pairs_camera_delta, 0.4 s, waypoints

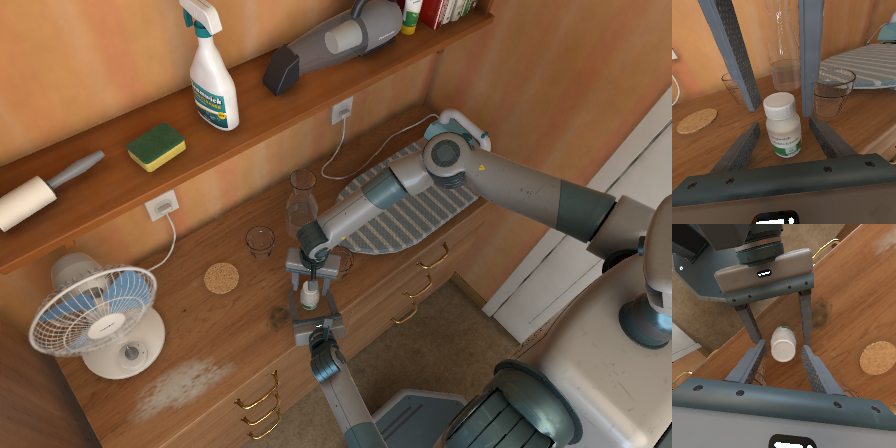R -70 172 1301, -9 53 84, -99 -17 0, 66. L -77 194 1358, -23 -57 79, 97 -14 18, 90. Camera 2121, 8 -55 -83

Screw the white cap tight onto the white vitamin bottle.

R: position x=+10 y=-26 z=-47 | L: position x=+12 y=+32 z=-39 rotation rx=-0.1 ry=+0.0 rz=-0.1
